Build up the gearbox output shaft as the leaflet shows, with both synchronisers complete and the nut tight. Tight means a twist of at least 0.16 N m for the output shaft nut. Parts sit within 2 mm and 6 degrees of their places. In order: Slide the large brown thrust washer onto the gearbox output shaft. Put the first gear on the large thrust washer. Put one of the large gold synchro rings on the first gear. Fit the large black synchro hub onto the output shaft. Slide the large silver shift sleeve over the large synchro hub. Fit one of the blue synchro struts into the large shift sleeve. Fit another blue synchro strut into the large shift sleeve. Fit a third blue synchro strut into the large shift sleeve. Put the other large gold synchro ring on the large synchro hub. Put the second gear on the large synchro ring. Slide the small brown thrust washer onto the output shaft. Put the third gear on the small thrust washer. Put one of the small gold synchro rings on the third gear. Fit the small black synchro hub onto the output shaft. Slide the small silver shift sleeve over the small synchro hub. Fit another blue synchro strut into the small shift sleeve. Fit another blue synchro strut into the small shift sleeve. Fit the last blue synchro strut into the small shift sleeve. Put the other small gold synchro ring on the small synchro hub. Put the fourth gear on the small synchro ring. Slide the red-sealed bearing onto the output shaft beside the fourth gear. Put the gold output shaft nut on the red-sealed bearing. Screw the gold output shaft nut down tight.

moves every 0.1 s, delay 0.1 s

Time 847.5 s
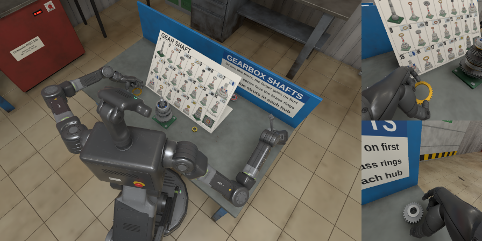C560 R633768385500587550600500499054t515499625i515594625m507544574r490540566l479539560e563750299 L435763454531586460420500440035t515487612i515419613m507455563r490458556l478459551e347708406

L532454471499520500500
L532454471499520499500
L532454471500520499500
L531455471500520500500e528482516
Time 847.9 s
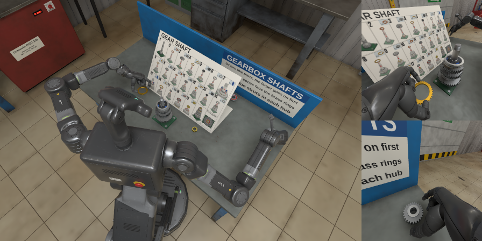C560 R633768385500587550600500499054t515499625i515594625m507544574r490540566l479539560e563750299 L448745442519586453407500464035t515487612i515419613m507455563r490458556l478458551e355702412

L532455471500520500500e532479516
L531457471499520500500e533480514
L532459470499520500500
L531468470500518500500
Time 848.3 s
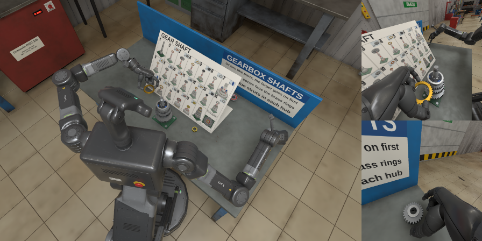C560 R633769385500587550600500499054t515499625i515594625m507544574r490540566l479539560e563750299 L460727430504586449400500492035t515487612i515419613m507455563r490458556l478458551e369694418

L532479469500517499500
L528493472500514499500
L522505478500511500500e527501505
L514513486500507500500e517504503
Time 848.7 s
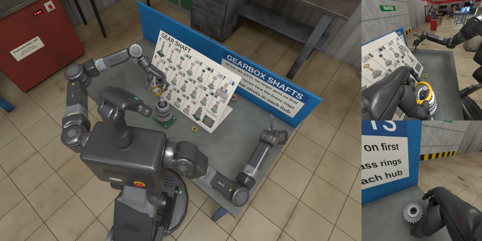C560 R633769385500587550600500499054t515499625i515594625m507544574r490540566l479539560e563750299 L473721419493586450401500514035t515487612i515419613m507455563r490458556l478458551e382692422

L506515492e509506502
L501512498
hold
L499501500
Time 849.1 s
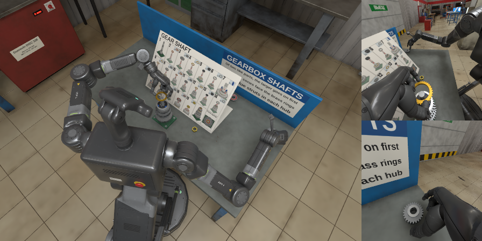C560 R633768385500587550600500499054t515499625i515594625m507544574r490540566l479539560e563750299 L476726417491586450402500518035t515487612i515419613m507455563r490458556l478458551e384694422

hold
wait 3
L498498499
hold
hold
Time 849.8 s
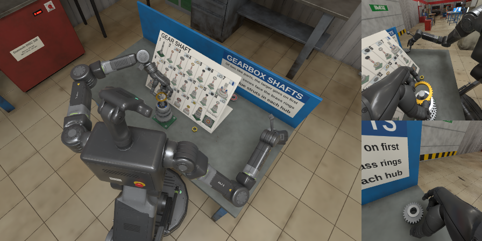C560 R633769385500587550600500499054t515499625i515594625m507544574r490540566l479539560e563750299 L475726416491586450402500518035t515487612i515419613m507455563r490458556l478458551e384694422

hold
L499502501
L498506501
L498513501
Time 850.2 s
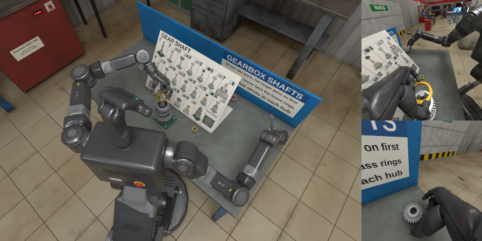C560 R633769385500587550600500499054t515499625i515594625m507544574r490540566l479539560e563750299 L475727417491586450402500518035t515487612i515419613m507455563r490458556l478458551e384695422

L498520500
L499526500
L499529500e500513499
L499524500e500510499
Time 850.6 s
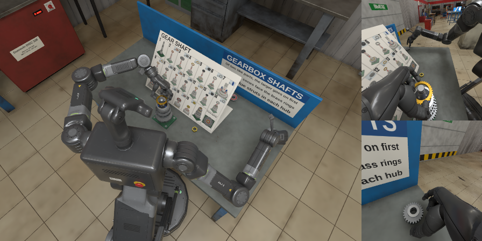C560 R633768385500587550600500499054t515499625i515594625m507544574r490540566l479539560e563750299 L475737417491586450402500518035t515487612i515419613m507455563r490458556l478458551e383700422

L499517499e499507499
L499511499
L499508500t500493499i501508498r500499500
R499498500 Lt500498500i500503500r500499500
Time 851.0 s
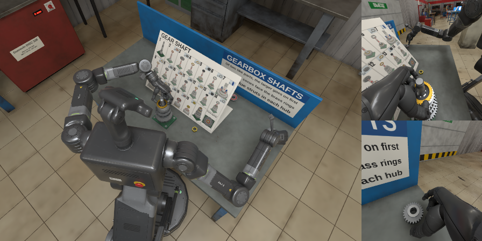C560 R633769385500587550600500499054t515499625i515594625m507544574r490540566l479539560e563750299 L475743417491586450402500518035t515487612i515419613m507455563r490457556l478458551e383703422

Lt500501501i500499501r500501500
Lt500501503i500498503r500501500
Lt500502503i500498503
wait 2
Li500500501
hold
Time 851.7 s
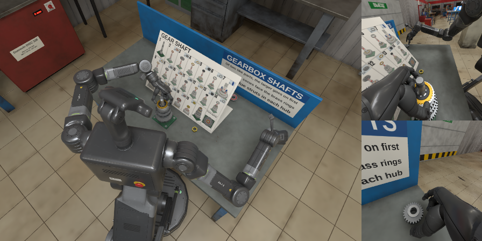C560 R633768385500587550600500499054t515499625i515594625m507544574r490540566l479539560e563750299 L475743417491586450402500518039t516490615i515417617m507455563r490458556l478458551e383703422

hold
R501503504 L499494502
R503508509 L500489506
R505514512 L503488516m500500501
R505518512e503501509 L505492526i500499499m500501505r500502503l500500503
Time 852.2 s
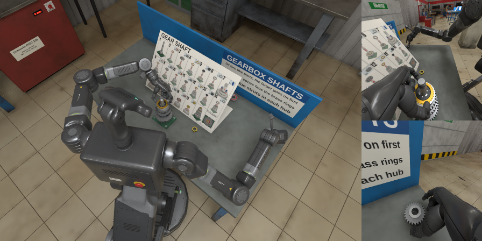C560 R634772388500587550600500499054t515499625i515594625m507544574r490540566l479539560e564750302 L476740420491586450402500518038t516490615i515417617m507455563r490458556l478458551e385702422

R503517509 L506494533t500501500m500500506r500501506l501502505
R501513504 L504495534m500500506r500501505l500501503
R499509501 L496496528m500500506l501502504
R499506499t500502500i500497500 L487499520r500500502e502496500
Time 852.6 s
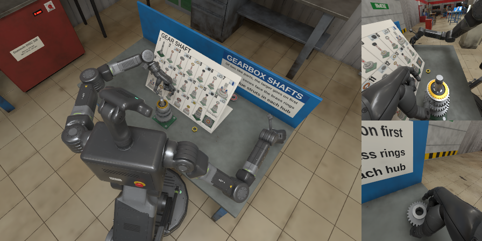C560 R635778390500587550600500499054t515499625i515594625m507544574r490540566l479539560e564751304 L477738433491586450402500518039t515490615i515416616m507456571r490460562l478460556e393701423

R498502499t500508500i500492500 L482507512m499501503r500500502l501501503
Rt500511500i500488500 L481517508r500500502
Rt500504500i500499500 L482529505m500500501r500500502l500500502
Rt500506500i500494500m500500499r500500499l500501499 L483535505r500500502
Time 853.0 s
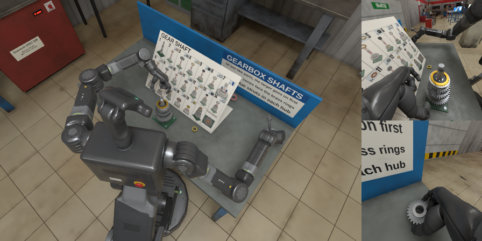C560 R635779390500587550600500499044t515506624i515586625m507544574r490540566l479539560e563752304 L470745437491586450402500518039t515490615i515416616m506457574r490460564l479461559e389704422

Rt501517499i501483499m500500497r500500497l500500498 L485536505
Rt502528497i503472496l501500497 L487532504r500500501e495514497
Rt502528497m500500497r500500497l501500497 L489524503e497509498
Rt502532495i503471495m500500497r500500497 L492516501e498506499
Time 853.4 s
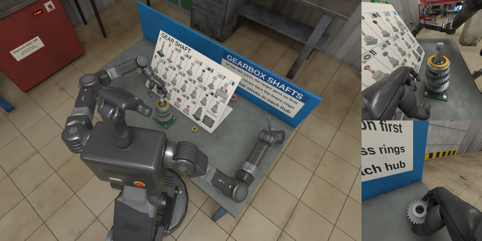C560 R635779390500587550600500499041t515508625i516584625m507544571r490540563l479539557e563752304 L465758438491586450402500518039t515490615i515416616m506456574r490460566l478461560e387710421

Rm500500497r500500497l501500498 L496508500
Rt502531495i502470495m500500497r500500497l500500498
R499498500m500500497l500500498 L499499500
Rm500500497r500501497l500500498
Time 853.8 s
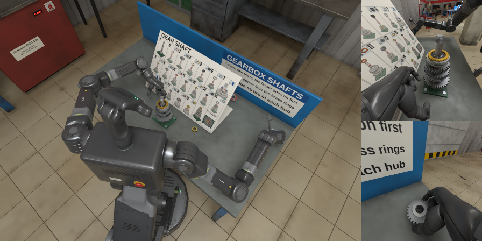C560 R635779390500587550600501499040t515509625i516584626m507544567r490540560l479539554e563752304 L464760439491586450402500518039t516490615i515416616m506456574r490460566l478461560e386711421

hold
Rt502530495m500500497l500501498
hold
Rm500501498r500501499l500501499
R498498499
hold
Rr499501499l500501499
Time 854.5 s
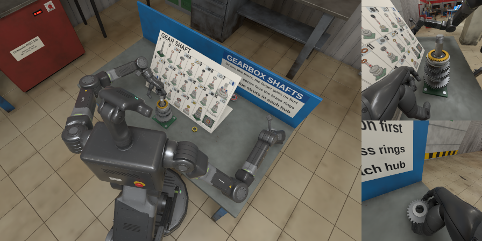C560 R635779390500587550600500499041t515509625i516585626m507545563r490542556l478541551e563752304 L464760439491586450402500518039t516490615i515416616m506456574r490460566l478461560e386711421

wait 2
R499496500
R499493500
R498487500
R496480499
